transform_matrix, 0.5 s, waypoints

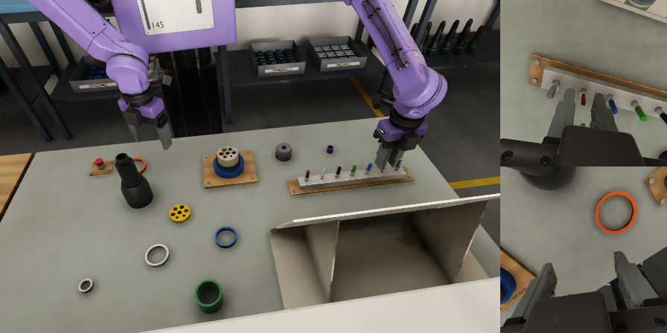R 412 -121 91, 0 0 -100, -58 -82 0, 74. L 611 441 63, 0 0 -100, 0 -100 0, 24. Base. Camera 1044 -5 601, -67 15 -72, 23 97 -2
right matrix: 0.817 -0.577 0.001 0.412 -0.577 -0.817 0.002 -0.121 0.000 -0.002 -1.000 0.091; gripper: 0.074
left matrix: 1.000 0.000 -0.001 0.611 0.000 -1.000 0.001 0.441 -0.001 -0.001 -1.000 0.063; gripper: 0.024
base: 0.000 0.000 0.000

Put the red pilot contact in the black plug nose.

right matrix: 0.816 -0.578 0.003 0.411 -0.578 -0.816 0.004 -0.121 0.001 -0.005 -1.000 0.091
left matrix: 1.000 0.000 0.000 0.610 0.000 -1.000 0.000 0.441 0.000 0.000 -1.000 0.063; gripper: 0.000
